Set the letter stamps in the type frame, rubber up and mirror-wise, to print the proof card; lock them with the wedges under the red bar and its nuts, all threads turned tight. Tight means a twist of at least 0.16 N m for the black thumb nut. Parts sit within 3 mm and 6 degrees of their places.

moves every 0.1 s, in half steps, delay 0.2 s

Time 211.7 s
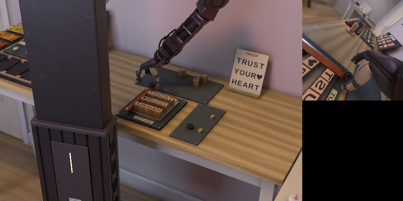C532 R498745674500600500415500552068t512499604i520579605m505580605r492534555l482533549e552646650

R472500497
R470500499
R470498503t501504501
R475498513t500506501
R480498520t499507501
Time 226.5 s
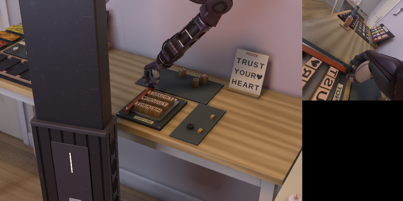C532 R501746672500600500426500567015t511525604i521552605m502552605r491536547l482535542e554648641

Rt506515496i498493498m502492497
Rt500501500i500499500m500499500
Rt500498500i500502500m499502500
Rt500497500i500504500m499504500
R500500500t501495500i500507500m500506500r500500501l500500501
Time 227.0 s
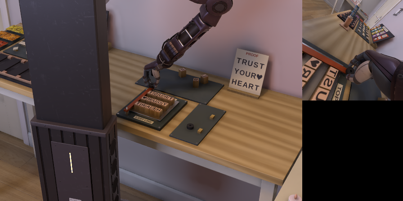C532 R501746672500600500426500567018t511523605i521553605m503553606r491536547l482535542e554648641

Rt502495500i499507500m502505500r500499503l500499503
Rt501497500i499503500l501498505
Rt501500500m502501500r500498505l500499503
R498494500t500497500i500503500m502504500r500500504l501498503
R498482500i500503500r500500503l501499502e505484509
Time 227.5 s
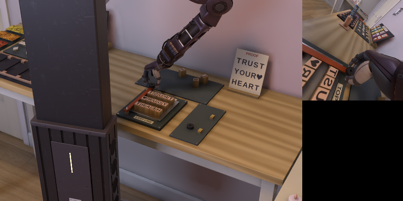C532 R501746672500600500426500567030t512518604i520561605m504559605r492535550l482534546e554648641

R501476494500494500500r500500503l501499502
R508478481500482500500r500500502
R518484462500466500500l500500501
R531492438500446500500r500500501
R545498416500438500500r500499501l500500501
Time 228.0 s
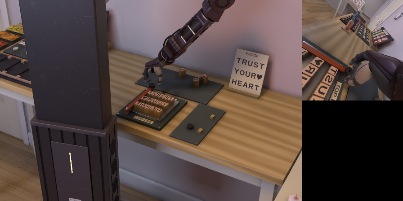C532 R503741669500600500420500561036t512515604i520563605m505563605r492534554l482532549e556643641

R553500399500448500500
R558500391500464500500
R560498389500480500500
R562502388
R560508391
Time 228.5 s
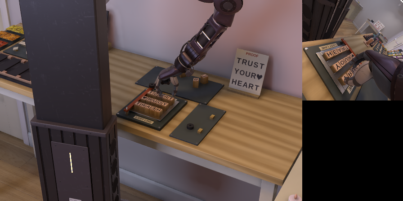C532 R516741644500600500402500521036t512515604i520563605m505563605r492534555l482532550e559639622

R555518399
R546532412
R537538431
R523530455
R511518477
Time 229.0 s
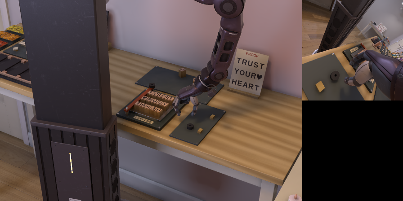C532 R531746618499600501402499520036t512515604i520563605m505563605r492534555l482532550e558636608

R503508492
hold
hold
R498508500
R500518500t500505500i500495500m500495500
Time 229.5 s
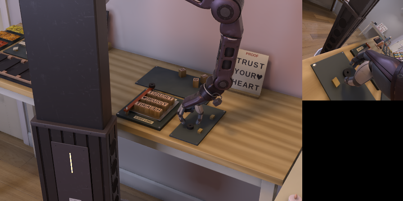C532 R534749613500600501402500520036t512515604i520563605m505563605r492534555l482532550e556640606

R500520500
R500516500t500505500m500495500
R498510502t500504500i500495500m500495500
Rt500504500m500495500
Rt500504500i500495500m500495500
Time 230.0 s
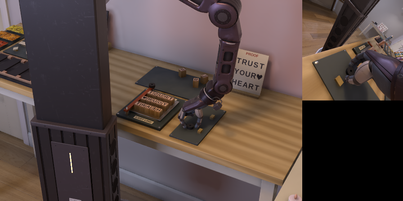C532 R534753613500600500402500520026t512520604i520558605m505558605r492534555l482532550e555644606

Rt500505500i500495500m500494500
Rt500499500i500495500m500500499
Rt501505498i500499499m500498498
Rt501511497i499497499m500496498r500500498l500501499
R500500502t502514496i499497498m500494498l501500498
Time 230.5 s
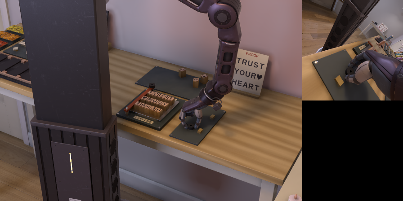C532 R534754613500600500402500520021t512520605i520553606m505554606r492534555l482532550e555644607

Rt501510498i499496499m500495499r500500497
Rl501500498
Ri499495499r500500498l501500498
Rr500500498
Rt500510498m500495498r500500498l500500498
Rr500500498l500500498
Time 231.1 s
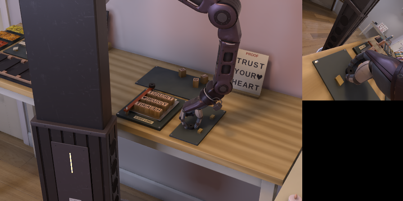C532 R534754613500600500402500520019t513523604i520554605m505554605r492534552l483533547e555644607

R498492500t501511497r500500498
R496480502r500500498l500501498
R483462506i499495498m499494497r500501498
R463448514i499494498
R438448525t501511497l500501499
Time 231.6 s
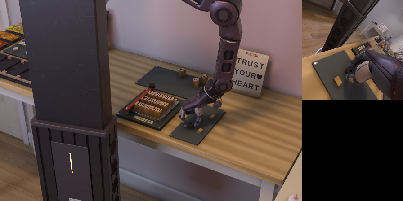C532 R534751613500600500402500520018t513523604i520554605m506554605r492533549l482533544e555642606

R411464534t501512497r499501499
R392482540
R378494546498500500500l500501500
R373498551500498500500t500513496r500501499
R375498552500494500500
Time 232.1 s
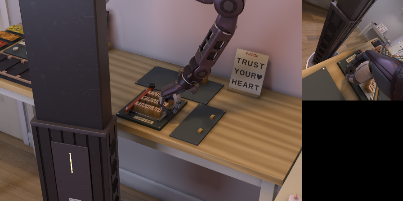C532 R513742620500600500402500520018t513523604i520554605m505553605r491535548l482534543e558636608

R387500547498482500500e477558631
R402504537498462500500e459552650
R425506527500454500500e450538643
R452506520500462500500e454520608
R471504511498474500500e469510564
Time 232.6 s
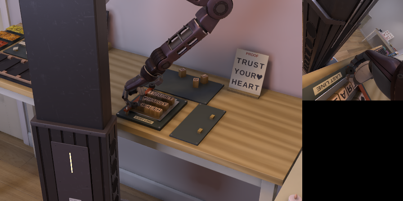C532 R483742632500600500400500501018t512523604i520554605m505553605r491536547l482535543e553650638

Re485504528
hold
hold
hold
R498502500
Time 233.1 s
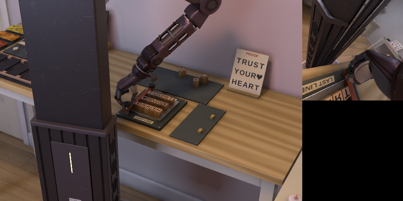C532 R478743634500600500401500485018t512523604i520554605m505553605r491536547l482535543e546653654

R498504498502500500500
R500506498
R500508498
R498506500
R498506500
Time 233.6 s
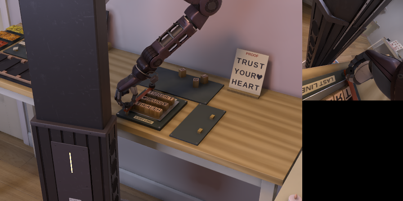C532 R478744634500600501401500485018t512523604i520554605m505553605r491536547l482535543e546654653

hold
hold
hold
hold
hold
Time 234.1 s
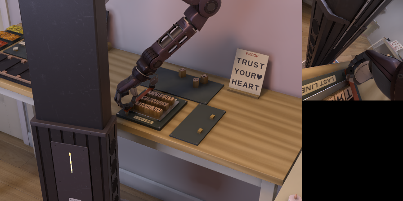C532 R478745634500600501401500485018t511524604i520554605m505554605r491536547l482535543e546655653

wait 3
Rt502512497i499493498m500493498r500501500
R498498500500508500500
R498498500500520500500
R498500500500534500500
R498500500500550500500
R498498500500560500500
R498498500500562498500
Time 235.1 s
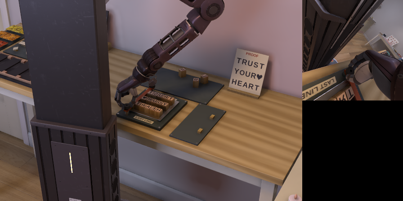C532 R478745634500600500400500499018t511523604i520554605m505553605r492536547l482535543e548655645

R500500500500556498500
R500500500500544500500
R500498500502530500500t502506499i500497499m500497499
R496498502t500499500i500499500m500499500e496502486
R494500505500504500500t500497500i500502500m500502500
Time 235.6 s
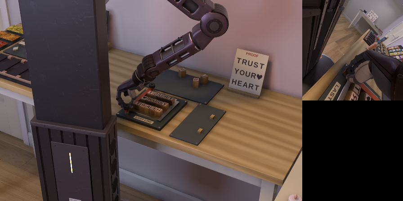C532 R478745634500600500412500547018t511524604i520554605m505554605r492536547l482535543e549658619

R492500505t500496500i500504500m500504500
R491498505t501490500i500511500m500512500r500500501l500500501
R491498505t501477499i500522500m500522500r500498505l500500503
R491500505t502475499i500520500m500521500r500499503l500499503
R492500505t501486500i500514500r500498505l501498505
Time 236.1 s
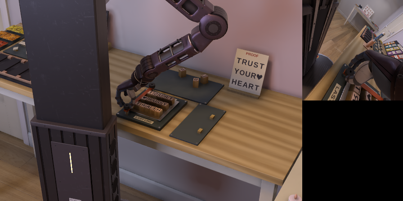C532 R477745634500600500415500553029t511518604i520559605m505559606r492536547l482535543e548658618

R494500505t500497500r500499504l501498503
R494500505r500499504
R492500505t500502500r500500502l500500501
R492500505l500500502
R492498505r500500501
